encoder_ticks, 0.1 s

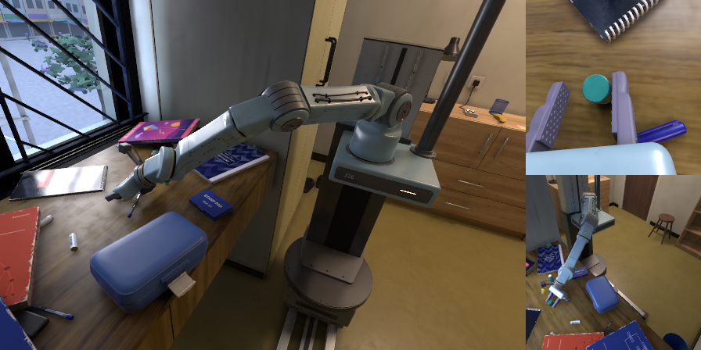R joints 34 82 -35 58 108 -7 125, 522 -654 25, 16 -81 -57, -98 -19 0, 45. Torso joints 574. Base. Camera 1010 -90 527, -81 -24 -54, -35 93 11
2439,2978,1652,2710,3274,1966,3475,45,574,0,0,2048

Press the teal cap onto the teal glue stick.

2457,2986,1681,2686,3280,1947,3455,45,574,0,0,2048
